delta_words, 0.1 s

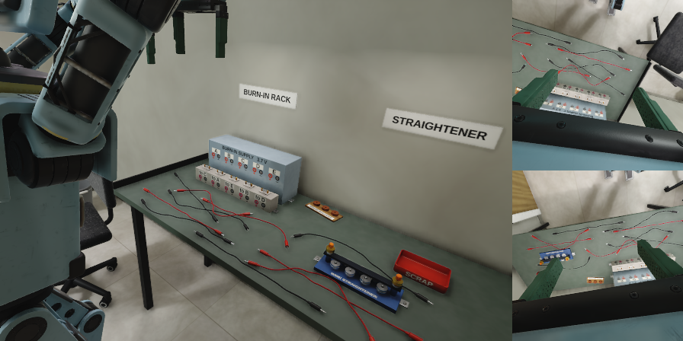R -123 12 664, 0 100 0, -82 0 57, 110. L -345 49 885, 0 100 0, -82 0 57, 110. Base. Camera 641, 3 40 92, 100 -7 0

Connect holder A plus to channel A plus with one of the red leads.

R up 1 tipaway 0 L up 1 tipaway 0 B509500498
